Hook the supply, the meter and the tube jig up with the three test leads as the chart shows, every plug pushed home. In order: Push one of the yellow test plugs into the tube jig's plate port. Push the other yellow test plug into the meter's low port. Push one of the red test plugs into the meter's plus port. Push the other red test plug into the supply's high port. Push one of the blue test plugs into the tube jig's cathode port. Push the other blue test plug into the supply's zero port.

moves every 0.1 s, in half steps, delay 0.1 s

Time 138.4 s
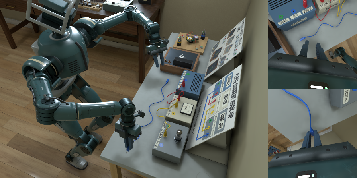C544 R492728385504597476581483444011e419661383 L537709511521590461411500454026e494669600

R523484519540522474500
R524486518539522472500
R526484517538522471500
R526482517535522468500
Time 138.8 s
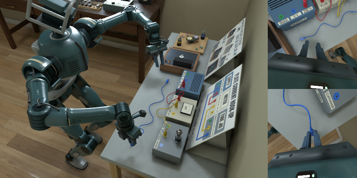C544 R496724389521598503569487428011e412665380 L537709511521590461411500454026e494669600

R525482515534524467500e459514485
R524480514533524465500
R526478513530524464500
R526480513529524462500
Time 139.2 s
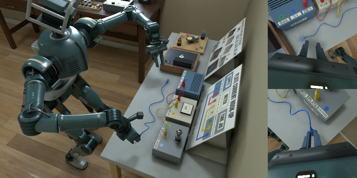C544 R502720392546587520553492415011e403669377 L537709511521590461411500454026e494669600

R527478510526524462500
R527480507524524461500
R529482506521524460500
R533492501517524462500
